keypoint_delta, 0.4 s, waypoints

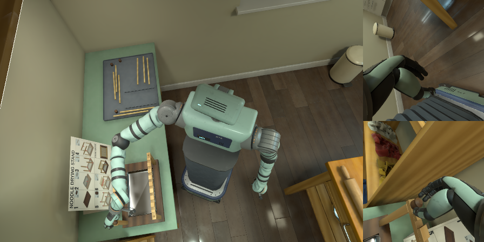R -420 1247 15, -7 99 -11, -67 -13 -74, 25, tips 12 22 103, 19 60 106, 3 59 105. L 420 1745 283, -39 92 10, -80 -28 -53, 30, tips 13 -18 104, 17 -61 105, 3 -60 105. Base. Camera 2300, -6 91 41, 100 6 0

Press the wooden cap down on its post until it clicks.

R490486485523497529516509522t501499501i499501500m500500500 L500500500504501502496499498t500500500 B500500500
